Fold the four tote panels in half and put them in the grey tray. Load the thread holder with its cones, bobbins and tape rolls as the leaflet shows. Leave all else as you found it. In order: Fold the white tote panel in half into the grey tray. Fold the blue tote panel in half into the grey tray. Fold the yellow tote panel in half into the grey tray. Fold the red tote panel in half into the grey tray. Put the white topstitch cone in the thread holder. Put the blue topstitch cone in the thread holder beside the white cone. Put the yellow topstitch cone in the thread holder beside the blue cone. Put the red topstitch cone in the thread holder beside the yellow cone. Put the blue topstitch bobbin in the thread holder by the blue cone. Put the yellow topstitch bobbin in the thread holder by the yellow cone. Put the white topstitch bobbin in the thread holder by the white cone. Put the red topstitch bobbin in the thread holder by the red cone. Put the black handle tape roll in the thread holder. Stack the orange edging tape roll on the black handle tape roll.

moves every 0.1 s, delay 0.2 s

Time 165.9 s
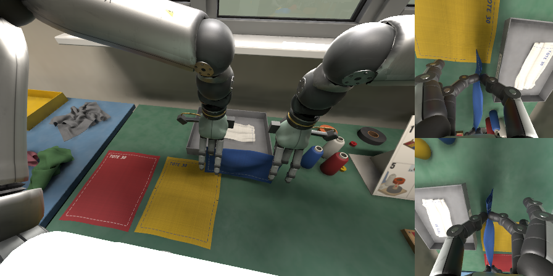C548 R550594322502599510483511402000t500499643i523578645m500515644r477578645e609504275 L501593331502599511517489598000t500501643i523422645m500485644r477412641e430500314

R493495529508500498500 L493495529508500499500e495500499
R496497529508500499500m500472486 L496497530508500499500e498502501
R498499530507500499500t500518489 L498499531507500499500e500503503
R500500532507500499500 L500500531507500499500e501504504
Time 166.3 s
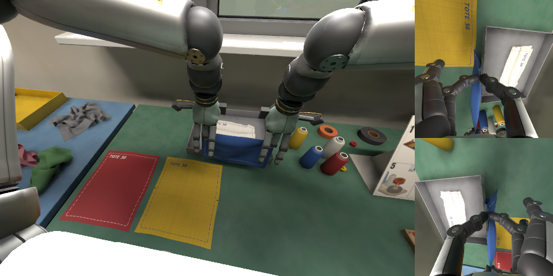C548 R547591336504598522483522404000t500499643i523578645m500516644r477578645e603503279 L499591345504598522517478596000t500501643i523422645m500485644r477412641e427500313

R500500533507500499500 L500500532507500499500e503504504
R500499532507500499500t500519488 L500500532507500499500e503505504
R501499532508500499500 L501499532508500498500e503508506
R502500532508500499500 L502499533508500498500e503511508
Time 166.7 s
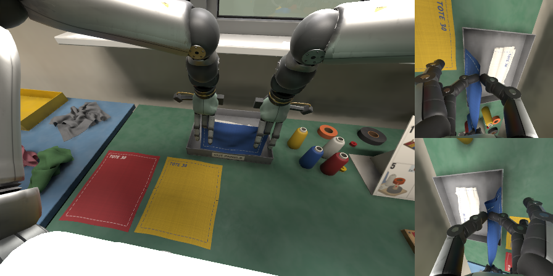C548 R547592351505595531484531406000t500499644i523578645m500515644r477578645e599504284 L499591359505595531516469593000t500501643i523422645m500485644r477412641e428502315

R503500532507500499500 L502500532507500499500
R503499532507500498500 L503500532507500499500
R504499532507500499500e490504509 L504500532507500499500
R505501531506500499500 L505500531506500499500
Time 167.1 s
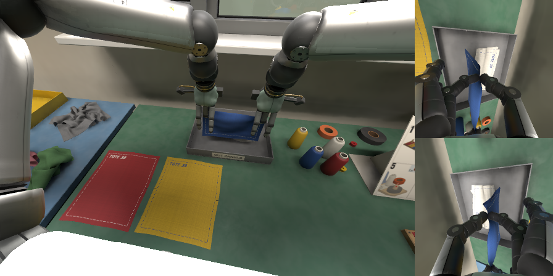C548 R548592366507591541484541410000t500499643i523578645m500515644r477578645e595506288 L500591375507591541516459590000t500501643i523422645m500485644r477412641e430505317

R505502531505500499500 L505501531505500499500
R505504530504500499500t500520488 L505504530505500499500
R505505530505500500500 L505506531505500499500
R505506531505500500500m500472486 L505507531504500499500
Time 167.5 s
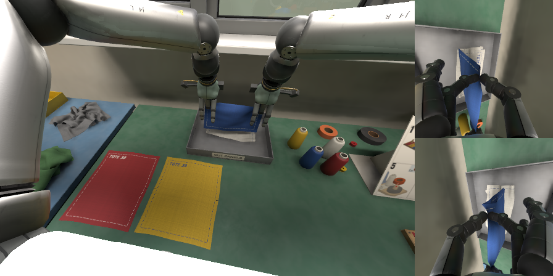C548 R551593380509588547485548413000t500499644i523578645m500515644r477578645e591509292 L502592389508588547515452586000t500501643i523422645m500485644r477412641e434509320

R505508531505500499500 L505508530504500499500
R505509530505500499500 L505509530505500499500
R505509527504500499500 L505508528505500499500e517513506
R505508524504500499500 L504507524504500500500
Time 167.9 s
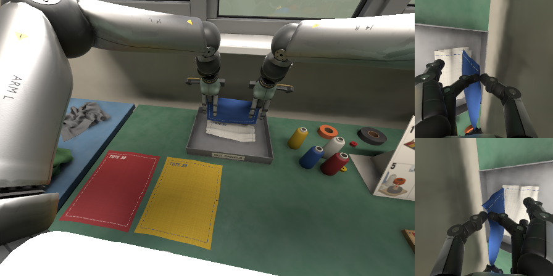C548 R553597395509585553485553417000t500499644i523578645m500515644r477578645e587515297 L505596403509585553515447583000t500501643i523422645m500485644r477412641e440515323

R503505519 L503506518503500500500
R502503512502500500500 L502504512503500499500
R500501506 L501501505
hold
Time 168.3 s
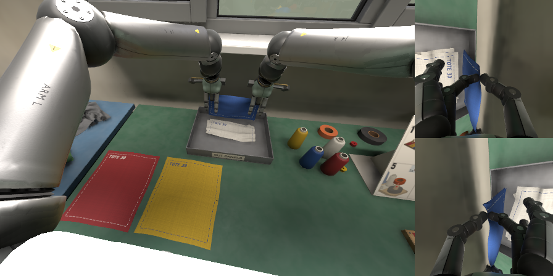C548 R555600403510583556486556419000t500499644i523578645m500515644r477578645e583519300 L506599412510582556514443581000t500501643i523422645m500485644r477412641e445519325

R500499498501500500500 L500498499
R500499498
hold
hold
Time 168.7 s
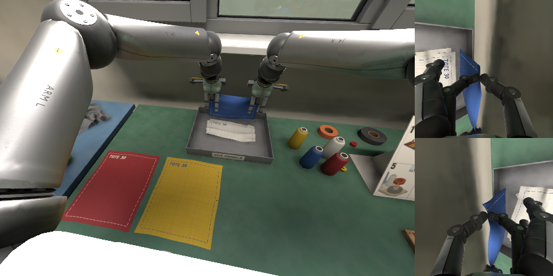C548 R555600404510582556486557419000t500499644i523578645m500515644r477578645e584520300 L507599413510582557514442580000t500501643i523422645m500485644r477412641e445519325

R500502498 L499502498
R500505498 L499506497499500500500
R500508497499500500500e496504503 L499509496
R499510495e497504503 L499511495499500500500
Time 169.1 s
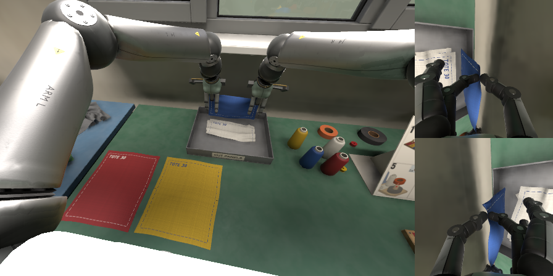C548 R555601404510582556486557419000t500499644i523578645m500515644r477578645e584520301 L507601413510582556514443581000t500501643i523422645m500485644r477412641e445520325

R498511493498500501500e499505502 L498512492497500501500
R499511491496500501500e499506502 L498511490496500501500
R499511488496500501500 L498510488496500501500
R498510486496500501500 L498509487496500501500
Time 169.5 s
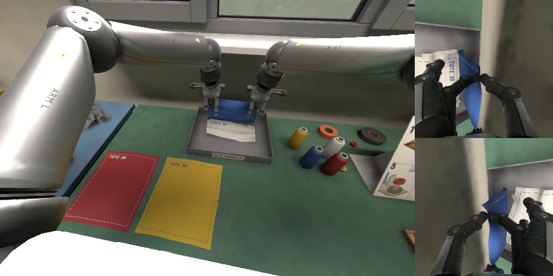C548 R555606401509584553485554417000t500499644i523578645m500515644r477578645e584521301 L506606410509584553515446583000t500501643i523422645m500485644r477412641e445522326

R497509485495500501500 L498509485495500500500
R497509485495500500500 L497509485495500500500
R497510486495500500500 L497510486495500501500
R497510487495500501500 L498511487495500501500
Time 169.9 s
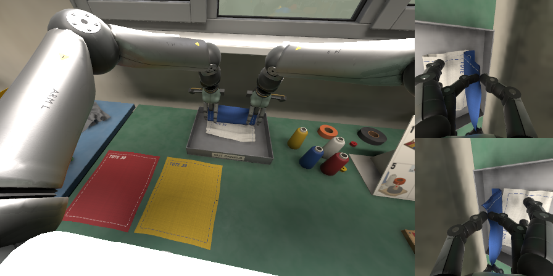C548 R554611395508588547485548414000t500499644i523578645m500515644r477578645e585522301 L505611404509588547515452587000t500501643i523422645m500485644r477412641e443523326

R498510487495500501500 L498511487495500501500
R499511487495500501500 L497510487496500501500
R498511487495500501500 L497510487496500501500
R498511487495500501500 L498511488495500501500
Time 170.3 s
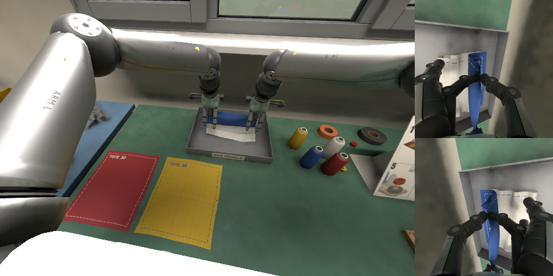C548 R553616390507591541484541410000t500499644i523578645m500515644r477578645e586524301 L504616399507591541516459590000t500501643i523422645m500485644r477412641e443524327

R498511488495500501500 L498511488495500501500
R498511488496500501500 L498511487495500501500
R498510488496500500500 L497511487495500501500
R498510487495500500500 L497510487495500500500
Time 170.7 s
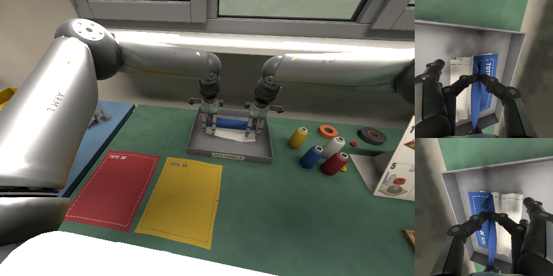C548 R552622385506594534484535408000t500499644i523578645m500515644r477578645e586526302 L503621394506594534516466592000t500501643i523422645m500485644r477412641e443526327

R497511487495500501500 L498510487495500500500
R497511487495500501500 L498511488495500501500
R498510487495500501500 L498511488495500501500
R498510488495500501500 L498510487496500501500
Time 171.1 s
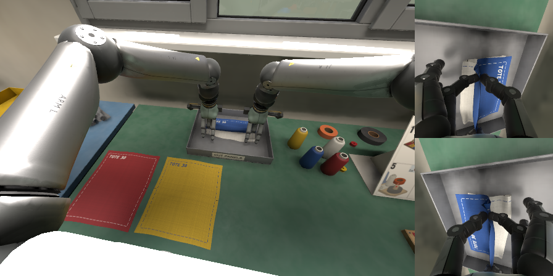C548 R551627380505596527483528405000t500498644i523578645m500514644r477578645e586528303 L502627388505596527517473595000t500501643i523422645m500485644r477413641e443529328

R498509488496500501500 L498508487497500501500
R498507488497500500500 L498507488497500500500
R499504490498500500500 L498505491498500500500e502501500
R499503493 L498503493
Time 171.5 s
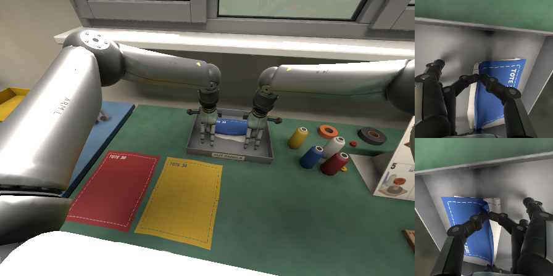C548 R550631375504598521483521404000t500498644i523578645m500514644r477578645e586530303 L502631383504598521517478596000t500501643i523422645m500485644r477413641e443531329

hold
L500500498499500500500
hold
hold
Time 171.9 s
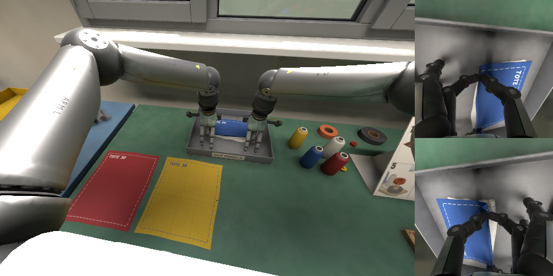C548 R550632373504598520483521404000t500498644i523578645m500514644r477578645e587530303 L501632382504598520517480596000t500501643i523422645m500485644r477413641e443530329

R499499498 L499498499501499500500
R499499497t500514491i500504499m500477490r500504498 Lt500487492i500496498m500522490r500498499
R500499497t500497498i500511494m500492497r500513493 L499498498501500500500t500504499i500486492m500508498r500493495
Rt500481501i500518490m500506502r500518489 Lt500520501i500484491m500494502r500487490
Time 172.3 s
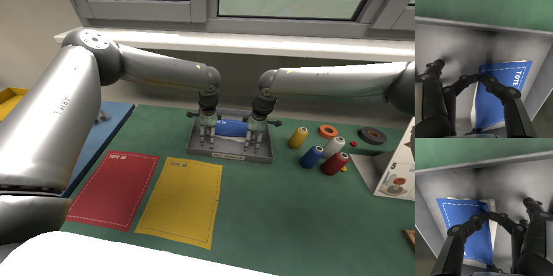C548 R550632373504598520483521404000t500498644i523578644m500514644r477578645e587530303 L501632382503598521516479596000t500501643i523422645m500485644r477412641e443530328

R500499498499499500500t500477501i500517489m500511503r500515490 L500499498499500500500t500521502i500481488m500490503
R499499498498499500500t500476501i500513491m500514503r500513491 L500499498498500500500t500523501i500485490m500487503r500490492
R499498498497500501500t500486500i500509493m500508501r500509493 L500498497497500501500t500514501m500493502
R499498497496500501500t500494500i500506495 L499498497496500501500t500507500
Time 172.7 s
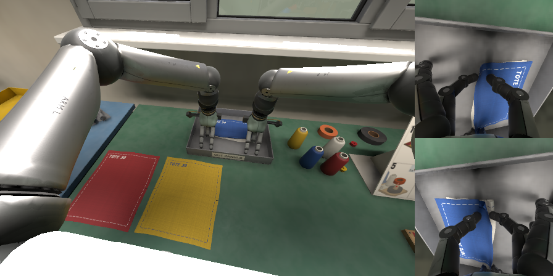C548 R550632372503598519484519403025t500479645i523597634m500522646r477596634e587530303 L501632381503598519516480597024t500519645i523401633m500478646r477400631e443530328

R500498498496500501500t500499500r500503497e491499503 L499498498496500501500
R500498498496500501500 L499498498496500501500i500498498
R500496498496500500500m500499500r500501499 L500496498496500501500
R500494498495500500500 L500494498495500501500
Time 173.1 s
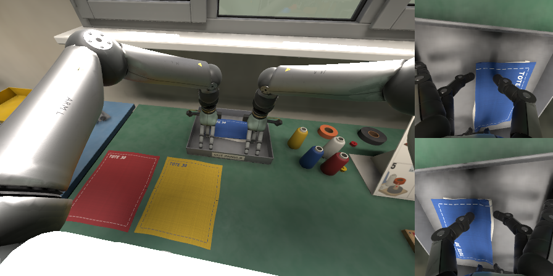C548 R549631372502599513484513402034t500473645i523602629m500525646r477602629e585529303 L501631380502599513517486598033t500526645i523399631m500475647r477398630e445530328

R500491498495500501500 L499491499495500500500
R499487498496500501500 L499487499496500500500
R499482497497500500500 L500482497497500501500
R499478495497500500500 L500478495497500501500
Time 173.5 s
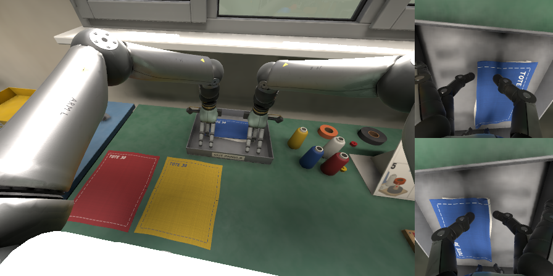C548 R549628371501600506484506402033t500474645i523603629m500524646r477603629e582528304 L501628380501600506517493598033t500526645i523399631m500475647r477398630e447529328

R499474492 L498474492
R497472489 L496472489
R495473483 L494474483
R492478479 L493478479
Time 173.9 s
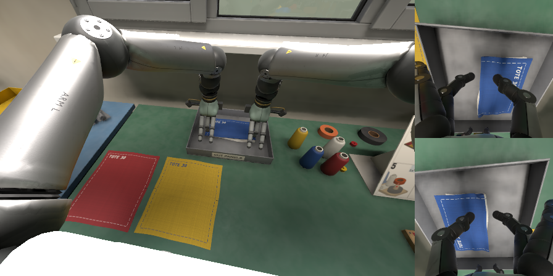C548 R549617368501600504484504401033t500474645i523603629m500524646r477603629e582522302 L500617377500600504517496598033t500526645i523399631m500475647r477398630e446523326

R491484480 L491484480
R492491484 L492490484
R496496491 L494496491
hold
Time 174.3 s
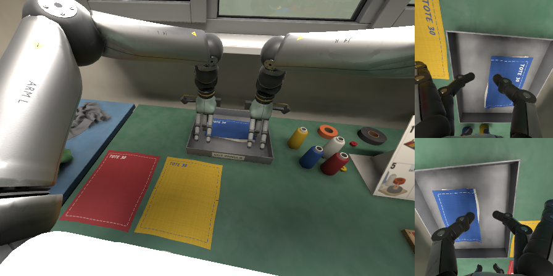C548 R545610361501600504484504401033t500474645i523603629m500524646r477603629e586517299 L497610370500600504517496598033t500526645i523399631m500475647r477398630e438517324

L500499499
hold
R499499498
L500499498
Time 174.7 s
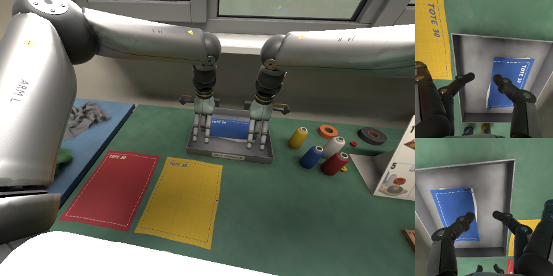C548 R545610360501600503484503401033t500474645i523603629m500524646r477603629e586517298 L496610369500600504517496598033t500526645i523399631m500475647r477398630e438517324

hold
hold
hold
R496499494 L496499493
R491499488500501500500 L491499487
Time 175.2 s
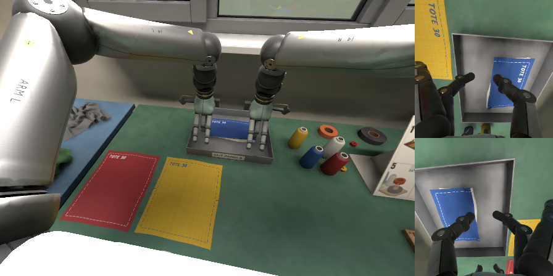C548 R545610360501600503484503401033t500474645i523603629m500524646r477603629e586517298 L496610369500600504517496598033t500526645i523399631m500475647r477398630e438517324

R486499481 L485499481
R481500476 L481500476499500500500
R478500474499500501500 L479500472e474497495
R477501472498501501500 L477500470499501500500e472496493
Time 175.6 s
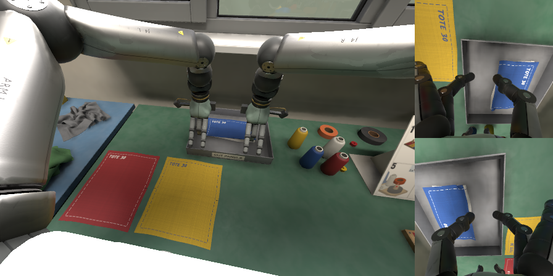C548 R539610353501600503483504402033t500474645i523603629m500524646r477603629e587516298 L491610361500600503517497599033t500526645i523399631m500475647r477398630e429516323

R477501470 L477501470498501500500e472498492
R477501470 L477502470e473500492
R478501471499500500500 L477502470
R479501471e494498502 L478502471498501500500
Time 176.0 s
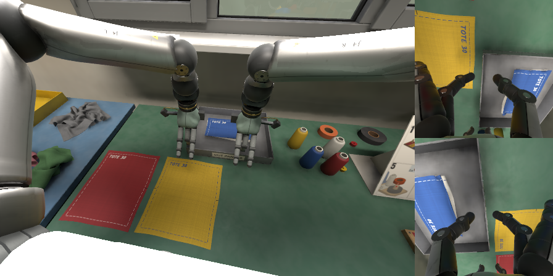C548 R529611340500600502482502402033t500474645i523603629m500524646r477603629e587516298 L480611349500600502518498598033t500526645i523399631m500475647r477398630e416514319

R479502471499501501500e492500503 L479503471
R479503471499501501500e491502504 L480503471
R480506471e491504505 L480505472
R481508471499500500500e489505506 L480507472
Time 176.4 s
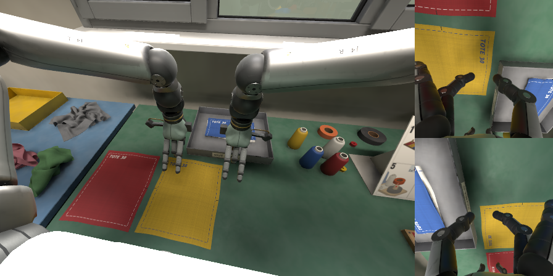C548 R520612328500600501481501402033t500474645i523603629m500524646r477603629e584516299 L471612336501600501519499598033t500526645i523399631m500475647r477398630e404516315

R481511472e488507507 L481511472
R481514472e486509508 L481514473
R482518471e485511509 L482517473
R483519472 L483518474499501500500
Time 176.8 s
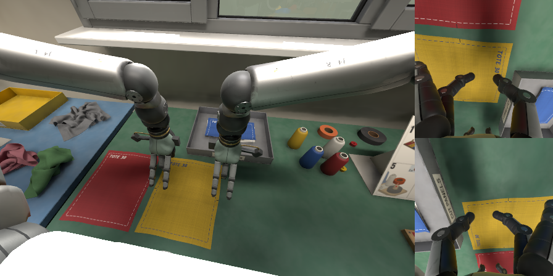C548 R511617316500600500481500402033t500474645i523603629m500524646r477603629e579518302 L462617325501600501519499598033t500526645i523399631m500475647r477398630e395519311

R484519475 L484518476
R486518478 L486516479
R490514482500501500500 L490513483
R494510487 L494509488
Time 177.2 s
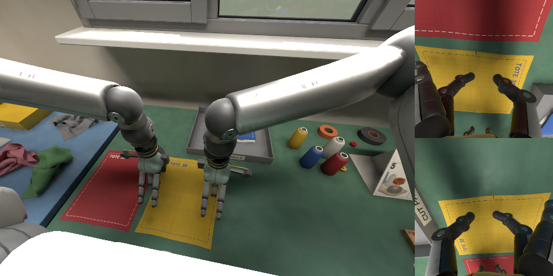C548 R504626305500600500481500402033t500474645i523603629m500524646r477603629e571524306 L455626315501600500519500598033t500526645i523399631m500475647r477398630e388525308

R498505493 L498504494
R500501497 L500501497
hold
hold
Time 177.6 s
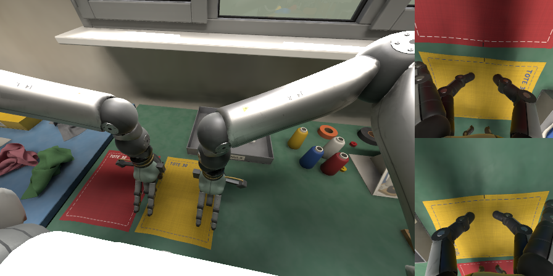C548 R502629302500600500480500402033t500474645i523603629m500524646r477603629e568526307 L453628312501600500519500598033t500526645i523399631m500475647r477398630e386527308

hold
hold
hold
L501499500
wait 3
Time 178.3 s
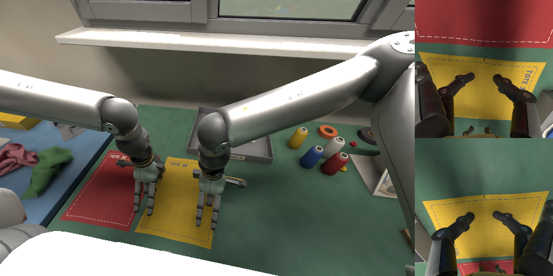C548 R502629302500600500480500402033t500474645i523603629m500524646r477603629e568526307 L453628312501600500519500598033t500526645i523399631m500475647r477398630e386527308

R501502499 L500501499
R501504499 L500504499
R500507498 L500508498500500501500
R500510498500500501500 L499510498
R501511498 L499510498
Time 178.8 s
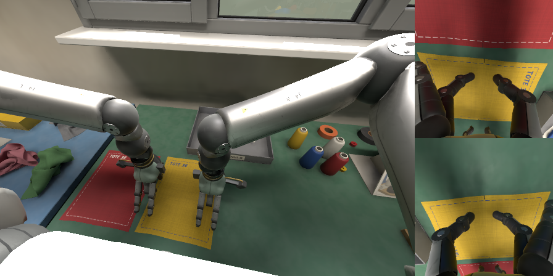C548 R501631302500600500480500402033t500474645i523603629m500524646r477603629e568527308 L453631312500600500520500598033t500526645i523399631m500475647r477398630e387528309

R501510498 L500509499500501500500e502503503
R500508498500500500500 L500507499
R501506498 L500505499
L500503498
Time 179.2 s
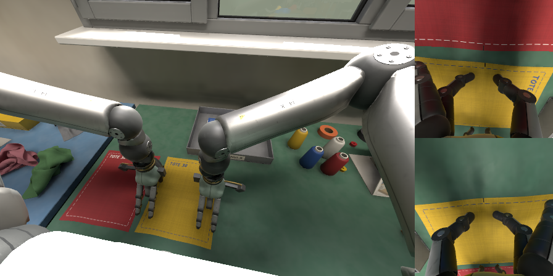C548 R501636302500600499480499402033t500474645i523603629m500524646r477603629e567531308 L452635312500600499520501598033t500526645i523399631m500475647r477398630e388530310

hold
hold
hold
R500500499
R500501499 L501500499
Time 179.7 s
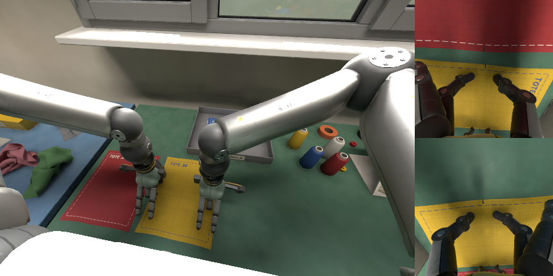C548 R502636301500600499480499402033t500474645i523603629m500524646r477603629e567531309 L452636312500600499521501598033t500526645i523399631m500475647r477398630e388531310

R501502499 L501502499
R501502499 L500502499
R501502499 L500501499
R500502499 L501501499
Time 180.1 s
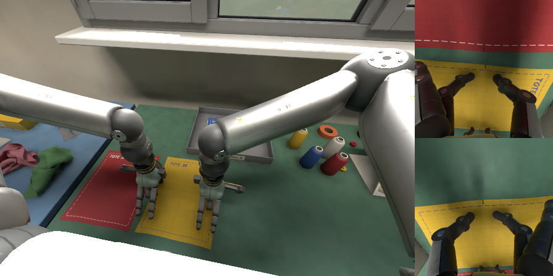C548 R502637302500600499480499402033t500474645i523603629m500524646r477603629e567532309 L452637312500600499521501598033t500526645i523399631m500475647r477398630e388531311

R500502499 L501502499
R501502499 L501502499
R501502499 L501502499
R501502499 L501502499
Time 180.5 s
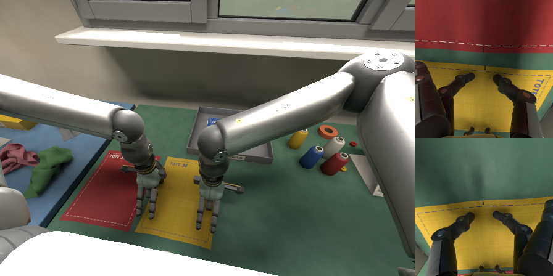C548 R501638302499600499480499402033t500474645i523603629m500524646r477603629e567533309 L452638312500600499521501598033t500526645i523399631m500475647r477398630e388532311

hold
hold
Rm500501500
Rm500501501
hold
Lm500501500
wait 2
Rt500503500m500497500 Lt500497500i500498498m500504500
Rt500505500m500496500 Lt500496500m500505500
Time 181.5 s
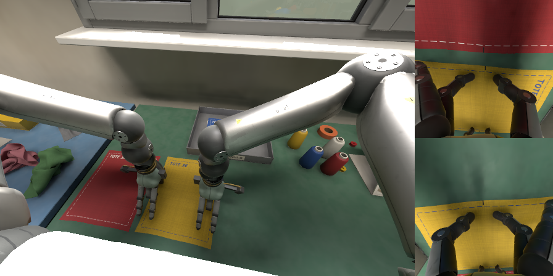C548 R501638302499600500480499402032t500474645i523603629m500524646r477603629e567533309 L452638312500600499521501598033t500526645i523399631m500475647r477398630e388532311

hold
Rm500495500 Lt500495500m500501500
Rt500505500
Rt500505500m500499500 Lt500495500
R501502499t500505500 Lt500495500
Rt500506500 Lt500495500m500501500
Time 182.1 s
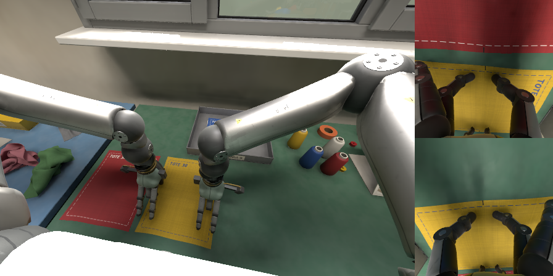C548 R501638302499600500480499402029t500477645i523603629m500524647r477603629e567533309 L452638312500600500521500598030t500522645i523400631m500475647r477398630e388532311

R501502498t500506500m500499500 Lt500495500m500501500
Rt500507500 Lt500494500
Rt500507499 L500501497m500501500
R501502497t500508499 Lt500493500
Rt500508499 L500502497t500493499
Rt500508499 Lt500492499
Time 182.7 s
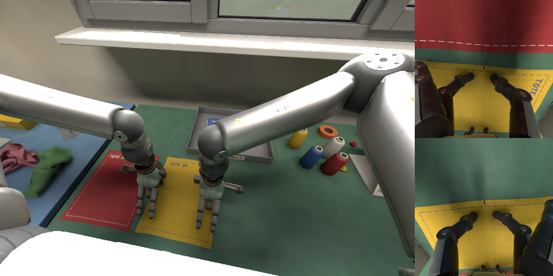C548 R501638302499600500480500402026t500480646i523603629m500524647r477603629e567532309 L452638312500600500520500598027t500520646i523400631m500475647r477398630e388532311

Rt500507499 Lt500492499
Rt500507499 Lt500492499
Rt500507499 Lt500492499
Rt500507499 Lt500492499
